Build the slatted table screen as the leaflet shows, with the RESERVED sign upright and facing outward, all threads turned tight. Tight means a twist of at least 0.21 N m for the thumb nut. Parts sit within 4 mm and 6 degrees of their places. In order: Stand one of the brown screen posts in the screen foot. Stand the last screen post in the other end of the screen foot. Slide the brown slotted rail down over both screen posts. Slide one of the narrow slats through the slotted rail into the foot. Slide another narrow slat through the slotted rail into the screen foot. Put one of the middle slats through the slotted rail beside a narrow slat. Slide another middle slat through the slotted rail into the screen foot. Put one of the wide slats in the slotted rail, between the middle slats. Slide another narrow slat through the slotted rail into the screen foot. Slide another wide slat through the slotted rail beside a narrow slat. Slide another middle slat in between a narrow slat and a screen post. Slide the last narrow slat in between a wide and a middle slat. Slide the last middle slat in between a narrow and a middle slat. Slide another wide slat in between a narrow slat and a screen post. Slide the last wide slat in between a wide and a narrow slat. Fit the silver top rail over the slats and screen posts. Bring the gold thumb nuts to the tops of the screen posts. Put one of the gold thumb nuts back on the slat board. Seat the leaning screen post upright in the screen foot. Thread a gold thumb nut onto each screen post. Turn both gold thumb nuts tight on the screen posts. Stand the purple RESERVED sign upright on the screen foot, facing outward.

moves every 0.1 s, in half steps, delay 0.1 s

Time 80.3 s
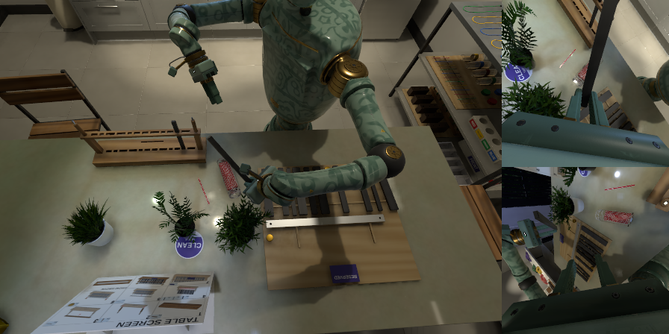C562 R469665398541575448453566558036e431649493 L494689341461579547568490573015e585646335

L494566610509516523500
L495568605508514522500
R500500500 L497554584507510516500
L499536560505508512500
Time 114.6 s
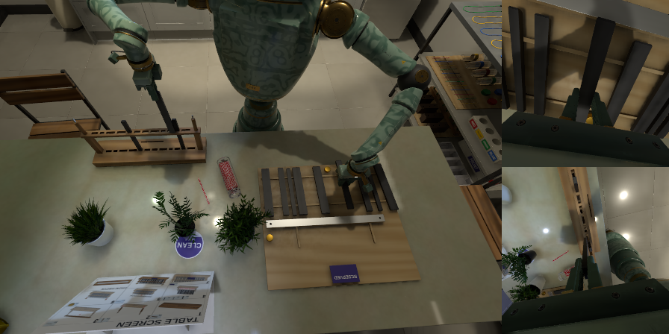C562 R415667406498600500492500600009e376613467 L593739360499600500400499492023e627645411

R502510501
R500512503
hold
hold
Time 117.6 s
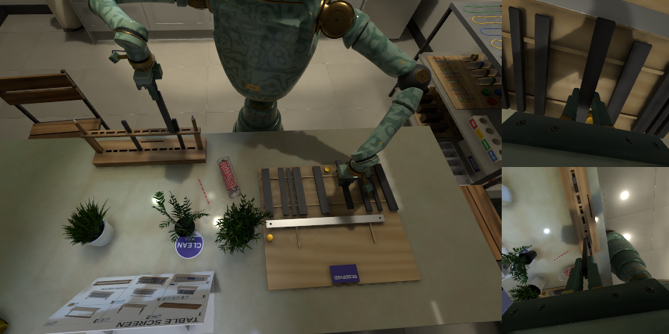C562 R415667406498600499492501600009e375613467 L593739360499600500400499492023e627645411

hold
hold
R500508503
R500504503
R497500503
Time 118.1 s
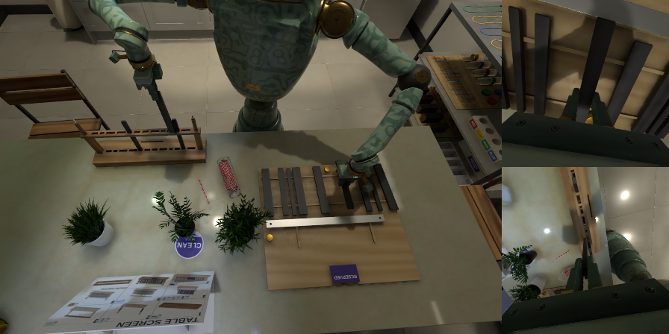C562 R415667406498600499492501600009e375613468 L593739360499600500400499492023e627645411

R495498503
R492498504
R492498504
R495504503
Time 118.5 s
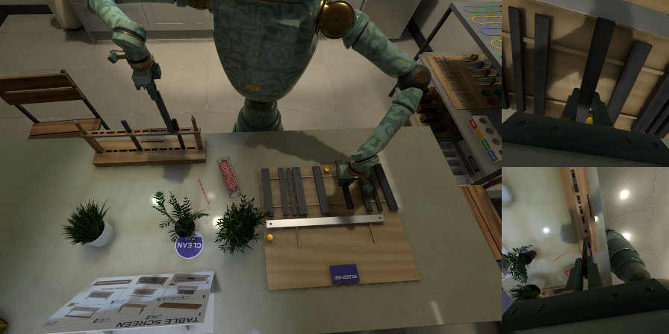C562 R414667406499600499492501600009e375613468 L593739360499600500400499492023e627645411

R499508502
R500508500
R500510500
hold
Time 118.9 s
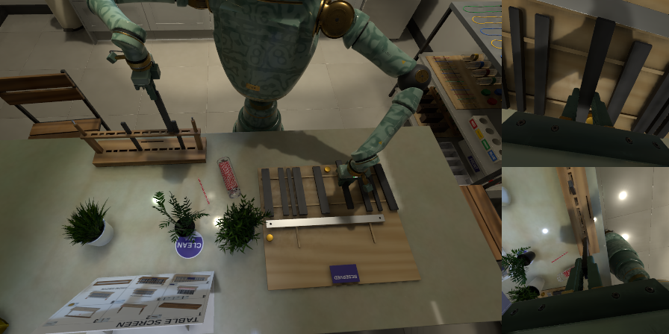C562 R413667407498600500492499600009e375613468 L593739360499600500400499492023e627645411

R499512502
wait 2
R498508499
R498504499
R500500500
R501496498
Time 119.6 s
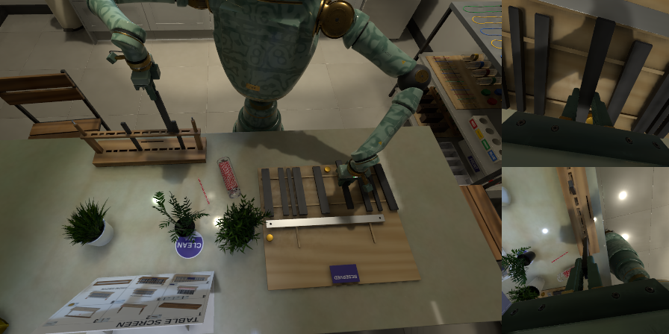C562 R413667407499600500492499600009e375613468 L593739360499600500400499492023e627645411

R503496497
R505498497
R504504498
R500508500
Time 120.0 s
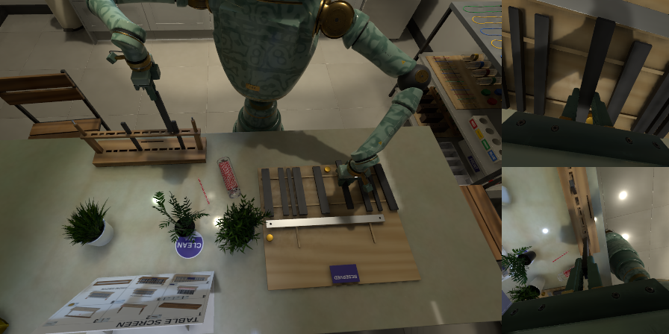C562 R414667406499600500492500600009e376613467 L593739360499600500400499492023e627645411

R500508500
R500510500
hold
hold
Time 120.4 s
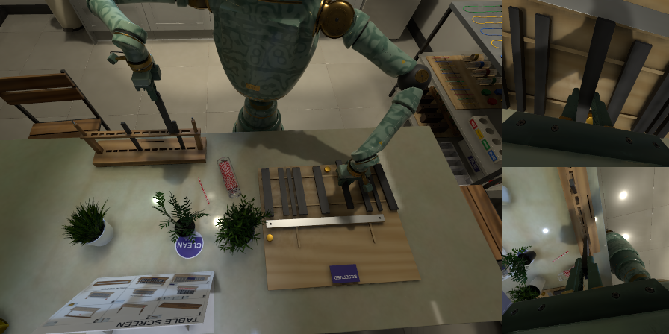C562 R414667406499600500492500600009e376613467 L593739360499600500400499492023e627645411

R499508502
R499504502
R502500501
R504496501
R507496504
R507498504
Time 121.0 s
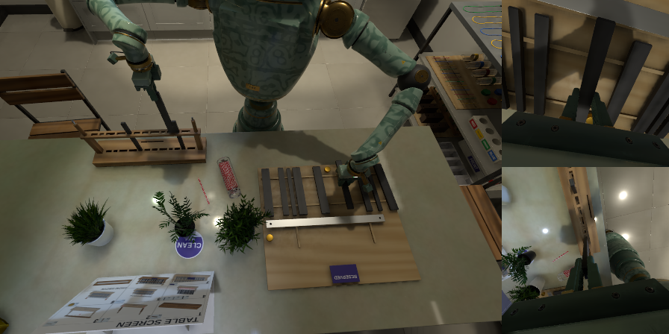C562 R414667406499600500492500600009e376613467 L593739360499600500400499492023e627645411

R506504502498500499500
R504508501
R502508501
R500512500
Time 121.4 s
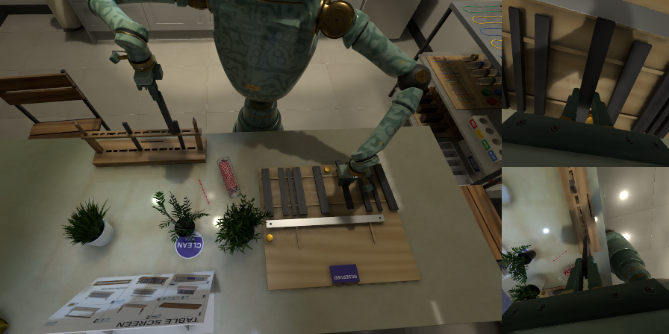C562 R415667406498600500492500600009e376613467 L593739360499600500400499492023e627645411

hold
hold
R499506502
R499502502
R494496500
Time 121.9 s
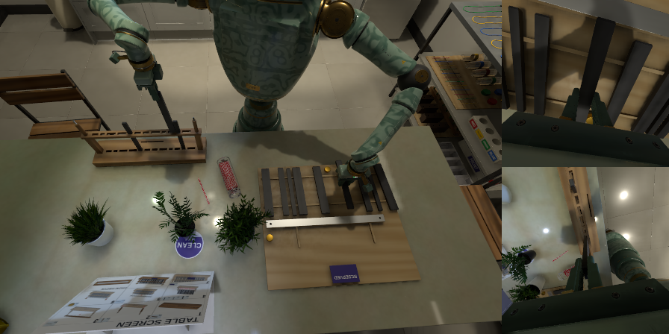C562 R415667406499600500492500600009e376613467 L593739360499600500400499492023e627645411

R490492499
R487492500
R489496501
R494498500e500492503 Le500502500
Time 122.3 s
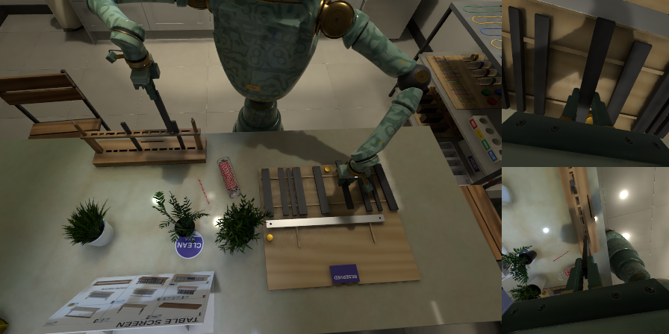C562 R413666406499600500492500600009e375613468 L593739360499600500400499492023e627645411

hold
hold
hold
R499500502
R497500500
